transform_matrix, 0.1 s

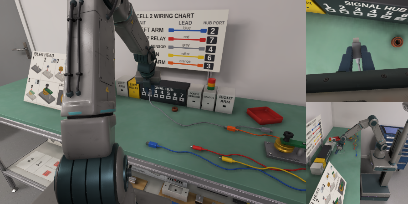R 633 94 107, 42 6 -91, 15 -99 0, 16. Base. Camera -127 -187 468, 84 30 -46, 32 -95 -2
matrix: 0.898 0.147 0.415 0.633 0.134 -0.989 0.062 0.094 0.420 0.000 -0.908 0.107; gripper: 0.016
base: 0.000 0.000 0.000

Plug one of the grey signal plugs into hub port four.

matrix: 0.908 -0.001 0.420 0.660 0.000 -1.000 -0.001 0.080 0.420 0.000 -0.908 0.082; gripper: 0.000
